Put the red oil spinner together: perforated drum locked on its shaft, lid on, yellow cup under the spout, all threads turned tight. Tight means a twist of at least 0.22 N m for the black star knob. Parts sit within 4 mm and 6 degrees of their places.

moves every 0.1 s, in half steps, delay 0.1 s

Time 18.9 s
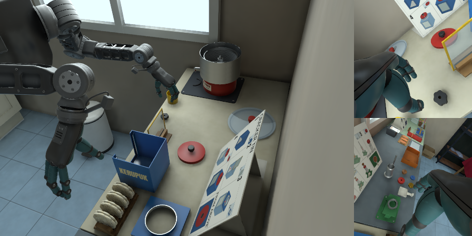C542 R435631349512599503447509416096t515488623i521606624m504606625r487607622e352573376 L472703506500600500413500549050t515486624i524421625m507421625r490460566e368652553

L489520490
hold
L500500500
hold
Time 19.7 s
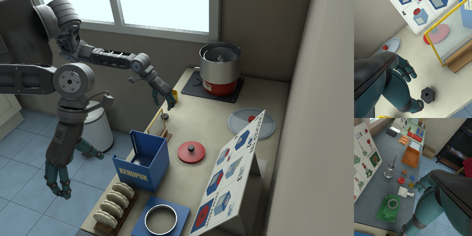C542 R435631349512599503447509416096t515488623i521606624m504606625r487607622e352573376 L469712503500600500413500549050t515486624i524421625m507421625r490460566e365654550

L498558497e513496510
L500548500e513496510
L500536500500498500500e513496510
L499520498
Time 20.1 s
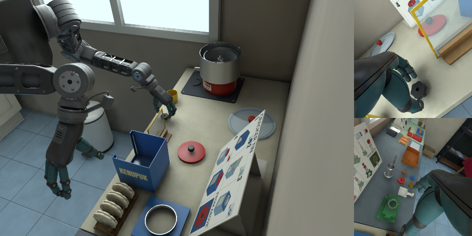C542 R435631349512599503447509416096t515488623i521606624m504606625r487607622e352573376 L469723503500600500413500549050t515486624i524421625m507421625r490460566e367654551

L500508500500500500500
hold
hold
L498500501t500494500i499506500m500505500
L496500500t500488500i499512500m500511500
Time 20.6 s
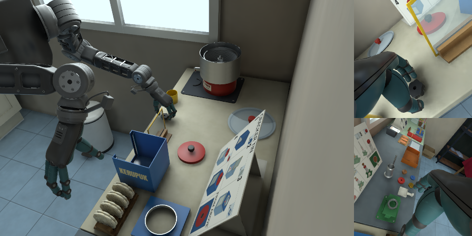C542 R435631349512599503447509416096t515488623i521606624m504606625r487607622e352573376 L469725503500600500412500548050t515486624i524421625m507421625r490460566e368653552

Lt500488500i500512500m500511500
Lt500499500i500501500m500501500
Lt501496499i500502499m500501499r500500499
Lt501488497i499506498m499504498r500500497
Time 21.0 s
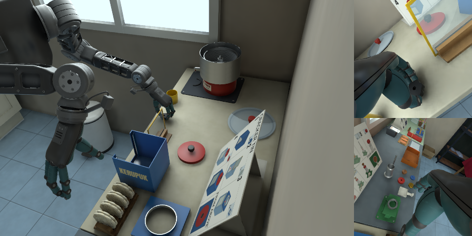C542 R435631349512599503447509416096t515488623i521606624m504606625r487607622e352573376 L468725503500600500412500548032t515477624i524430626m507430625r490460566e367653552

Lt502480495i499511498m499509498
Lr500500497
Li499511498m500508498r500500497
L501496502
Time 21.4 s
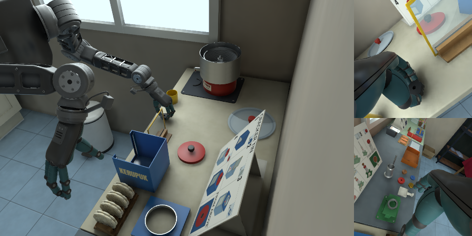C542 R435631349512599503447509416096t515488623i521606624m504606625r487607622e352573376 L468725503500600500412500548028t515474624i524431625m506431625r490460563e367653552

L504476502500496500500r500500497
L509454506500492500500i498511497
L518432515500480500500r500499497
L526418524500470500500
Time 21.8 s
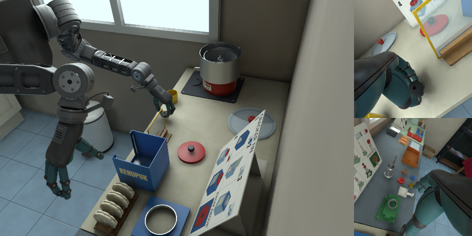C542 R435631349512599503447509416096t515488623i521606624m504606625r487607622e352573376 L469720503500600500411500546028t515474624i524431626m506432625r490460559e367653552

L533410527500464500500
L534408528500464500500r500499499e521508499
L536408527500464500500e536500516
L537406529502464499500e542504512
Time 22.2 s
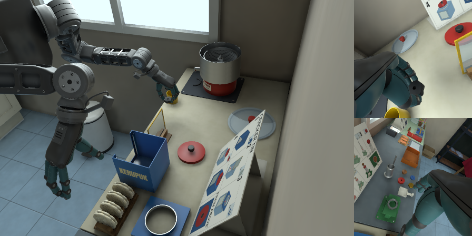C542 R435631349512599503447509416096t515488623i521606624m504606625r487607622e352573376 L475702509500600499403500523028t515474624i524431625m506432625r490459557e368655550

L536406527502462499500t501482495r500499499e551504511
L535410526500462500500e561504512
L540414531500464500500
L546418537500464500500
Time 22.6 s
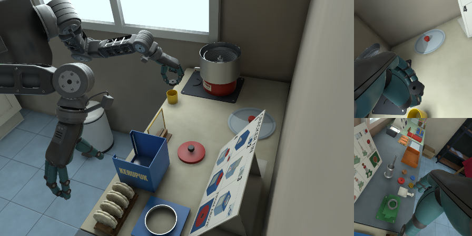C542 R435631349512599503447509416096t515488623i521606624m504606625r487607622e352573376 L483682515500600500400500496028t514474624i524431625m506432625r490457556e378656552

L556430545500464500500
L565446552500464500500
L572464559502464499500
L578478562502462499500e577486500
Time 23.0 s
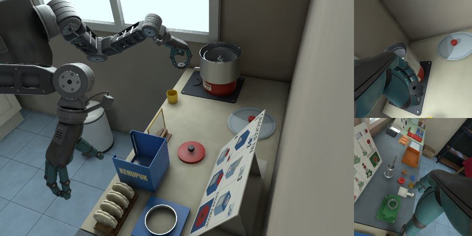C542 R435631349512599503447509416096t515488623i521606624m504606625r487607622e352573376 L495667524500600499405500470028t514474624i524431625m506432625r490457556e396657552

L579492564500462500500e574482499
L580502566500464500500e570482495
L579510564502464499500e567484491
L580514561502464499500e566480490
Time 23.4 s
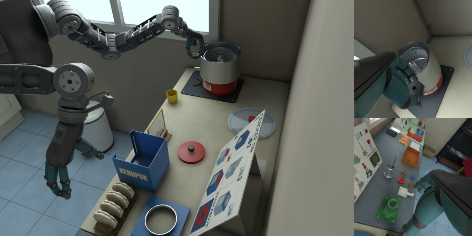C542 R435631349512599503447509416096t515488623i521606624m504606625r487607622e352573376 L512665538499600499417499445028t514474624i524431625m506432625r490457556e412654551

L581518563502464499500e567476487
L579522564501464497500e566472485
L574526560501464497500e565470484
L569528554502468499500
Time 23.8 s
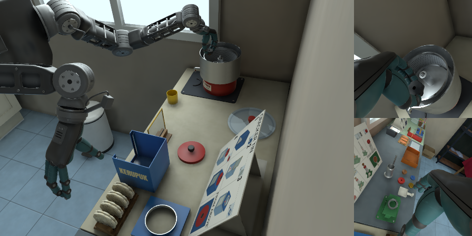C542 R435631349512599503447509416096t515488623i521606624m504606625r487607622e352573376 L529668552500600499435499424028t514474624i524431625m506432625r490457556e426649548

L554524542502476499500
L539518530502482499500
L521512515
hold
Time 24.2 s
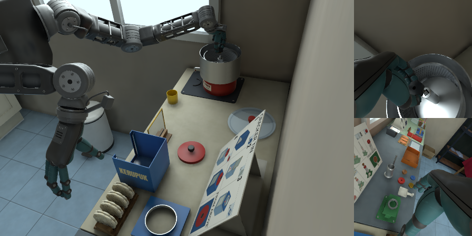C542 R435631349512599503447509416096t515488623i521606624m504606625r487607622e352573376 L540672561500600500451500413028t514474624i524431625m506432625r490457556e438643544

L500500500499500498500
hold
L500500500500500500500
L501502497
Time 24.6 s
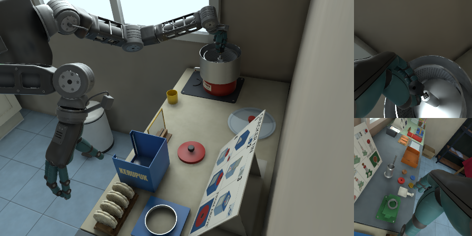C542 R435631349512599503447509416096t515488623i521606624m504606625r487607622e352573376 L541673562500600500452500412028t514474624i524431625m506432625r490457556e439642544

L500514496
L499526494
L498528497
L499522498t503482495
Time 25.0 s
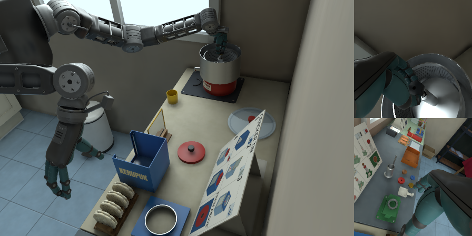C542 R435631349512599503447509416096t515488623i521606624m504606625r487607622e352573376 L541676561500600500452500412028t514474624i524431625m506432625r490457556e438643543

L499520498
L497524499
hold
L494524499
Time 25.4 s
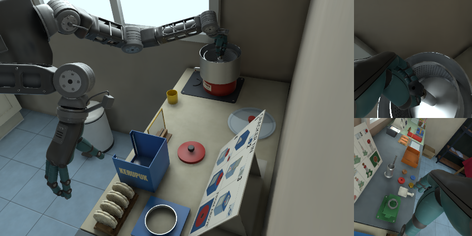C542 R435631349512599503447509416096t515488623i521606624m504606625r487607622e352573376 L542677561501600500452501413028t513475624i523432625m506432624r490457556e438644543

hold
hold
L494514499
L493504497
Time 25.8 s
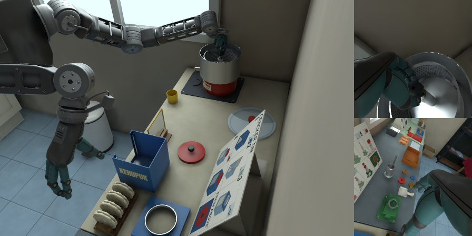C542 R435631349512599503447509416096t515488623i521606624m504606625r487607622e352573376 L542677561501600500452501413028t513475624i523433625m506432624r490457556e438644543

L494498499
L496494498
L500492500
Lt501481495m500507498
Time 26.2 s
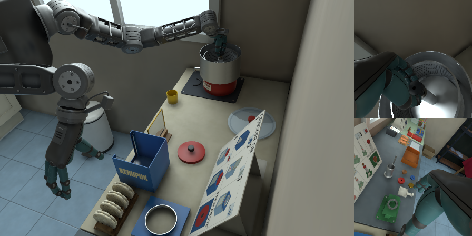C542 R435631349512599503447509416096t515488623i521606624m504606625r487607622e352573376 L541677561500600500452500412028t515475624i523432625m506432624r490457556e438644543

L500498500
hold
hold
L500502500
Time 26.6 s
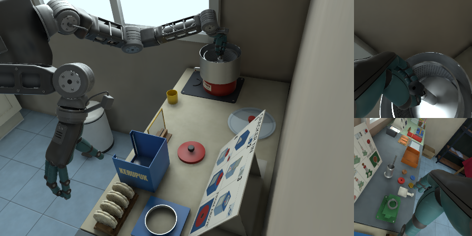C542 R435631349512599503447509416096t515488623i521606624m504606625r487607622e352573376 L541676561500600500452500412028t514475624i524432625m506432625r490457556e438644543

hold
L499506498
L499508498
L500510500
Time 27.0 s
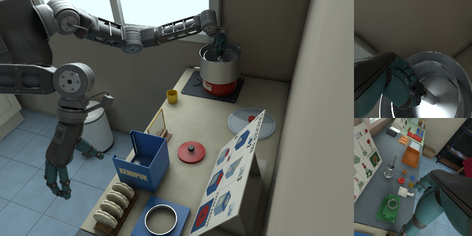C542 R435631349512599503447509416096t515488623i521606624m504606625r487607622e352573376 L541676561500600500452500412028t513475624i524432625m506432625r490457556e438644543

L500510500
L500510500
L500508500
L498508501
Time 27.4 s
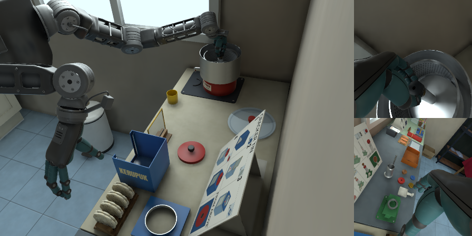C542 R435631349512599503447509416096t515488623i521606624m504606625r487607622e352573376 L541678560500600500452500413028t514475624i524432625m506432625r490457556e438644543

L498506501
L498504501
hold
hold
L499504503500544500500t501484496i499508498m500506498e470502528
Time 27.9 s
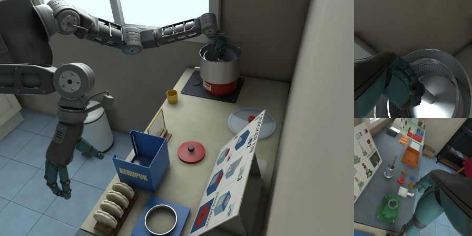C542 R435631349512599503447509416096t515488623i521606624m504606625r487607622e352573376 L541679560500600500451500413028t514475624i524432625m506432624r490457556e437645543

L499504503501588502500t500486497i499507498
L498504504501608502500t501487497m500505499
L500504504498608501500t500488497i499506499m500504499
L499504506498602501500
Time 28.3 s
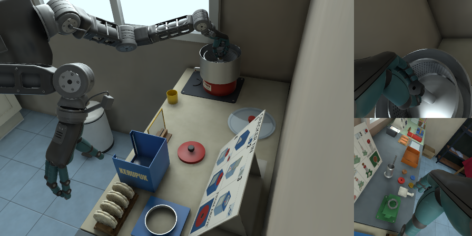C542 R435631349512599503447509416096t515488623i521606624m504606625r487607622e352573376 L541680561499600500407499464028t514476624i524432625m506433624r490457556e428644551

L499504506500598500500t500489498i499505499m500503499
L500504504499598498500t499489498
L499504503499598498500e539456509
L499504503499582498500t498489497
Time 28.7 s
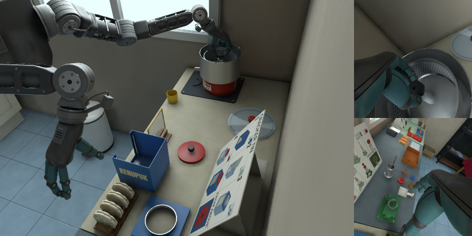C542 R435631349512599503447509416096t515488623i521606624m504606625r487607622e352573376 L541680561500600500403500525028t515476624i524432625m506433624r490457556e430640554

L500504504500546500500
L499504503500516500500t497490498
hold
hold
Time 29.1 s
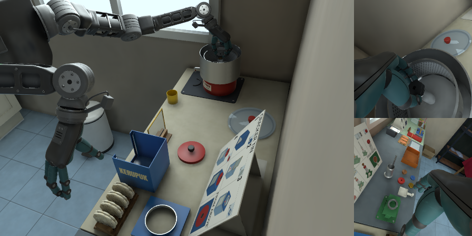C542 R435631349512599503447509416096t515488623i521606624m504606625r487607622e352573376 L541680561500600500414501551028t514475624i524431625m506432624r490457556e436634554

L499504503500496500500t499494499i500503500m500502500
L499504503501486502500t500499500i500501500m500501500
L499504503501454502500t500502500i500498500m500498500e473540491
L498502504501422502500t500504500i500496500m500496500e463564478
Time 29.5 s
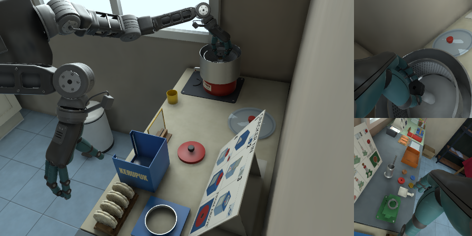C542 R435631349512599503447509416096t515488623i521606624m504606625r487607622e352573376 L541680561500600500410500544030t514476624i524431626m506432625r490457556e435634554

L496500500500404500500t500505500i500495500m500495500
L499498498502402499500
L502498499501400497500i499499500
L501498497501394497500t501501500m500499500r500501504
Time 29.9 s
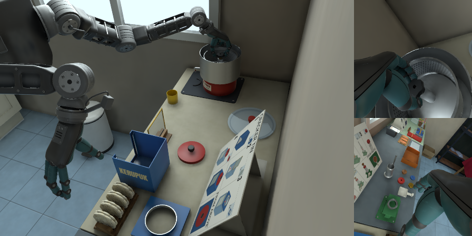C542 R435631349512599503447509416096t515488623i521606624m504606625r487607622e352573376 L541680561499600500402499479040t514481624i524425626m506427624r490457556e428645551

L500498496500388500500i500499500m500498501r500503506
L501498497500386500500r500502507
L502500499500386500500r500501506
L500500500500388500500t500501500m500499500
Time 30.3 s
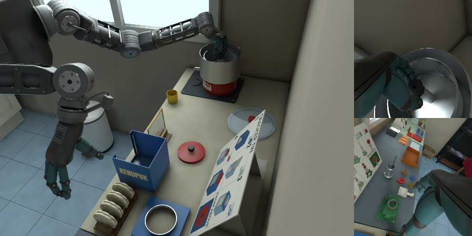C542 R435631349512599503447509416096t515488623i521606624m504606625r487607622e352573376 L541680560500600499448499415041t515481624i524424626m506425625r490460562e435648542

L500500500501396502500r500500502
L502500499501414502500r500500501
L502500499501428502500
L500502500501438502500
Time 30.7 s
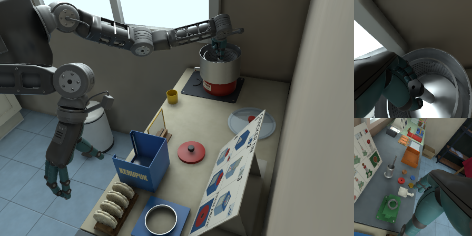C542 R435631349512599503447509416096t515488623i521606624m504606625r487607622e352573376 L541679560501600500515500401043t515482624i524424626m506424625r490460565e451639529

L498500501500460500500
L500498500500486500500
L497502499
hold
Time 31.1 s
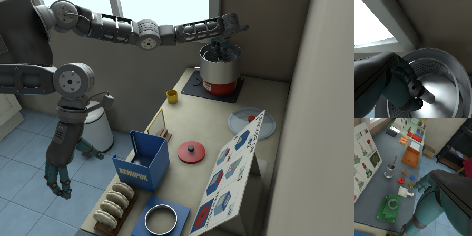C542 R435631349512599503447509416096t515488623i521606624m504606625r487607622e352573376 L541679560500600500538500407043t515482624i524424626m506424625r490460566e460629523

hold
Lt500495500i500506500m500505500
L501498502500502500500
Lt500495500i500506500m500505500
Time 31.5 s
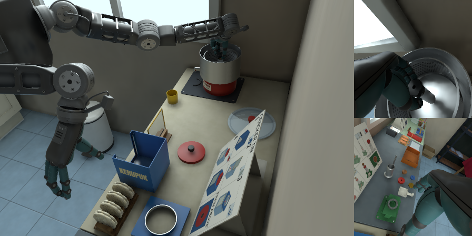C542 R435631349512599503447509416096t515488623i521606624m504606625r487607622e352573376 L541679560500600500537500407037t515480624i524428626m506427625r490460566e460630523

L500498500500502500500t500496500i500506500m500505500
L500500500500502500500t500501500i500506500m500505500
L500500500500504500500i500501500m500505500
L500500500500506500500t501496499i499503499m500501499
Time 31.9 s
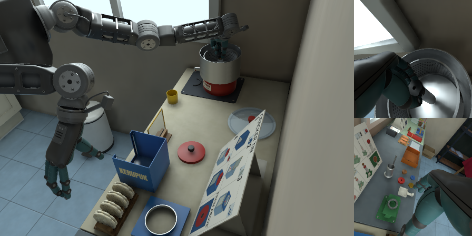C542 R435631349512599503447509416096t515488623i521606624m504606625r487607622e352573376 L541679561500600500536500407031t515478624i524432626m506432626r490460566e459630523

L501502497500512500500t501489498i499505498m500501498r500500498
L502502499500538500500t501490498m500503498r500500497e466546514
L500500500500564500500t500493499i499506499r500500497
L497500502500582500500i499507499m500505499r500500497
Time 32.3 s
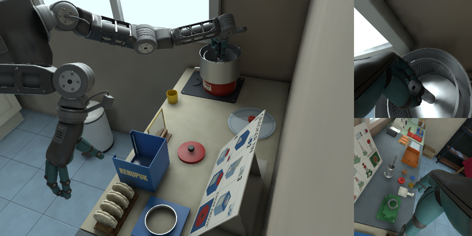C542 R435631349512599503447509416096t515488623i521606624m504606625r487607622e352573376 L541679560500600500517500401029t515476624i524431626m506432625r490460563e456635525

L499500503500592500500m500504499r500500497
L499500503500598500500t500493499r500500497
L499500503500600500500t500491498i500507498r500499497
L499500503500598500500t499490498m500504499r500499497
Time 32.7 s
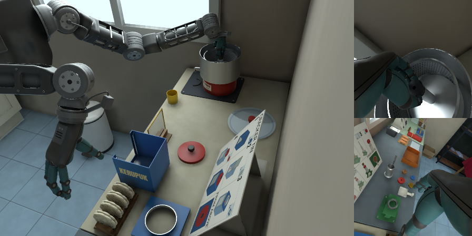C542 R435631349512599503447509416096t515488623i521606624m504606625r487607622e352573376 L541680560500600500451500413029t516476624i524432626m506433625r490460559e440648535

L499500503500598500500t499489498i499508498
L501500502500598500500r500499498e463492546
L501500502500600500500t499490498
L501500502498600501500r500499499
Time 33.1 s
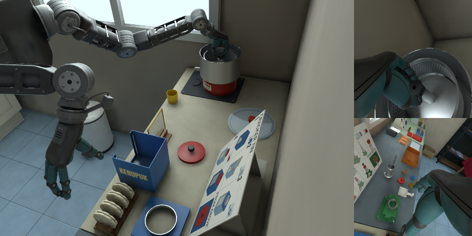C542 R435631349512599503447509416096t515488623i521606624m504606625r487607622e352573376 L541680561500600501406500467028t516476624i524432626m506433625r490458556e430649545

L501500502498600501500
L501502502498600501500
L501502502498598501500
L501500502500574500500
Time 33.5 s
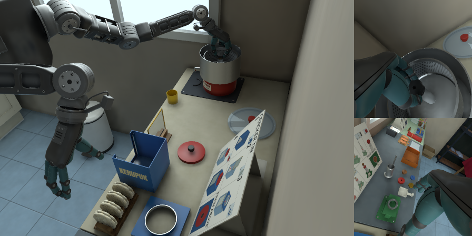C542 R435631349512599503447509416096t515488623i521606624m504606625r487607622e352573376 L542680561500600500407500537028t516476624i524432626m506433625r490458556e432642551

L499500503500536500500
hold
hold
Lt498491498r500499500
L499500503499496503500t499496499i500504499m500502499
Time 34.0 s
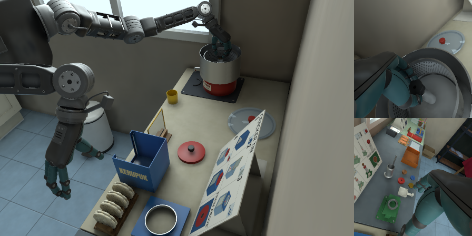C542 R435631349512599503447509416096t515488623i521606624m504606625r487607622e352573376 L542680561501600500419501559028t516475624i524431626m506433625r490458556e439635550

L498500501499486503500t500501500i500499500m500499500r500501500
L498502501499452503500t500502500i500498500m500498500r500501500
L498502501501418502500t500504500i499496500m500496500
L496502500500402500500t500507500i499493500m500493500r500501503
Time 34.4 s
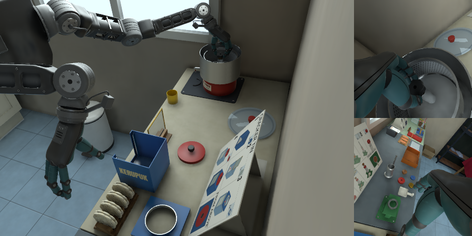C542 R435631349512599503447509416096t515488623i521606624m504606625r487607622e352573376 L542680562500600500408500539033t515477624i524429626m506431625r490458556e436638551

L496500498499400498500t500505500i499494499m500494500r500501505e468546482
L501498497499398498500t500502500i500497499r500501506
L502498496499398498500i500501500m500499500r500501506
L501500497500398500500r500501505
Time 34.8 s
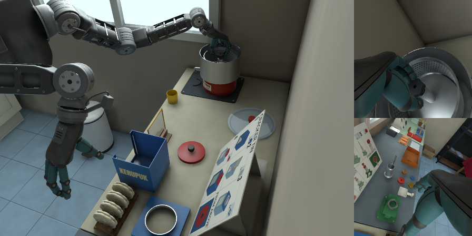C542 R435631349512599503447509416096t515488623i521606624m504606625r487607622e352573376 L541680561500600500406500467044t515482624i524423625m506424625r490459562e428647548

L499500498500400500500
L501498497500400500500
L501500497498398501500
L501500497498398501500
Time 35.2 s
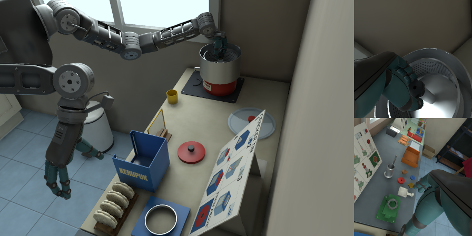C542 R435631349512599503447509416096t515488623i521606624m504606625r487607622e352573376 L541680560501600500451500413043t515482624i524424626m506424625r490460566e436649539

L502500499501402502500
L502500499501416502500
L501500497499430503500e563432466
L501500497498438501500
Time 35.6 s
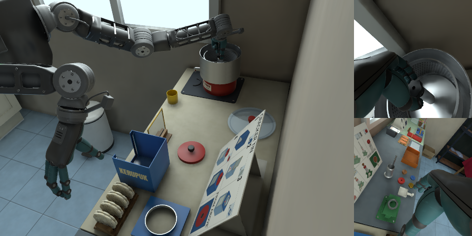C542 R435631349512599503447509416096t515488623i521606624m504606625r487607622e352573376 L541679560501600500515500401043t515482624i524424626m506424625r490460566e452640527

L501498502500458500500
L500498500500482500500
L497502499
hold
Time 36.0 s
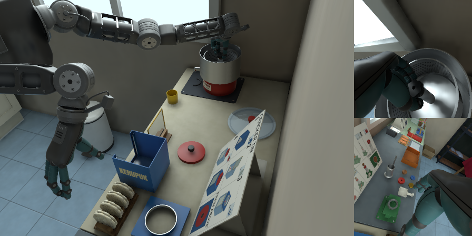C542 R435631349512599503447509416096t515488623i521606624m504606625r487607622e352573376 L541679560500600500540500408043t515482624i524424626m506424625r490460566e460628522

Lt500498500i500503500m500503500
Lt500495500i500506500m500505500
L500502500500502500500i500506500m500505500
Lt500496500i500506500m500505500
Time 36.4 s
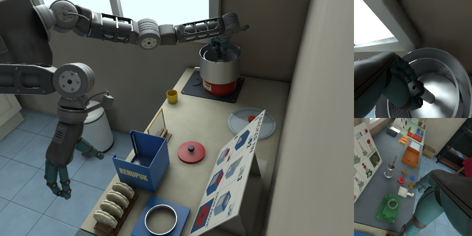C542 R435631349512599503447509416096t515488623i521606624m504606625r487607622e352573376 L541679560500600500539500408036t515479624i524429626m506428625r490460566e460628522

L500500500500502500500t500496500m500505500
L500500500500502500500t500501500i500501499m500505500
L499500498500504500500t500499499i500503499m500501499
L499500498500506500500t500494499i500505499m500502499r500500499
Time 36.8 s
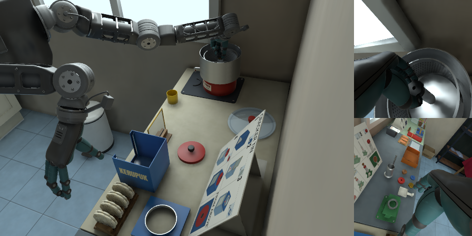C542 R435631349512599503447509416096t515488623i521606624m504606625r487607622e352573376 L541679561500600500538500407032t515479625i524431626m506432626r490460566e460629523

L500500500500506500500t500490498i499507499m500503498r500500497
L502500499500528500500t500491499i499506499e476536510
L500500500500556500500r500500497
L497500502500576500500i499507499m500505499r500500497
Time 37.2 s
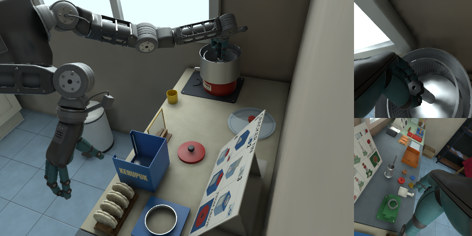C542 R435631349512599503447509416096t515488623i521606624m504606625r487607622e352573376 L541679560500600500523500403030t515476624i524431626m506432625r490460563e457633524

L499500503500588500500t500491498i499508498
L499500503500594500500t500489498r500500497
L499500503500598500500
L499500503500600500500r500499497
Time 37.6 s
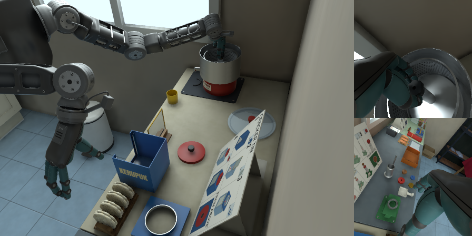C542 R435631349512599503447509416096t515488623i521606624m504606625r487607622e352573376 L541680560500600500460500409030t516477624i524432626m506433625r490460559e442647534

L499500503500600500500
L499500503500598500500
L501500502500598500500t499489497r500499499
L501500502500598500500
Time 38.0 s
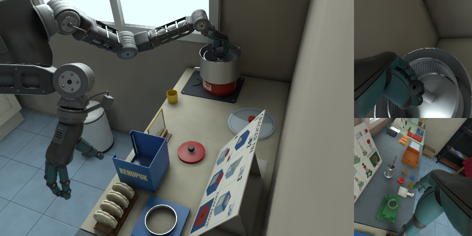C542 R435631349512599503447509416096t515488623i521606624m504606625r487607622e352573376 L541680561500600500406500467029t517476624i524431626m506432625r490459557e429649545

L501500502498600501500
L501500502498600501500t498490498m500505498r499498499
L501500502498600501500
L503500501498588501500
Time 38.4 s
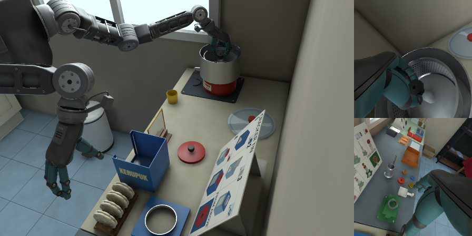C542 R435631349512599503447509416096t515488623i521606624m504606625r487607622e352573376 L541680561500600501407500537029t516476624i524431626m506432625r489457555e434640550

L501500502497552499500
hold
hold
hold
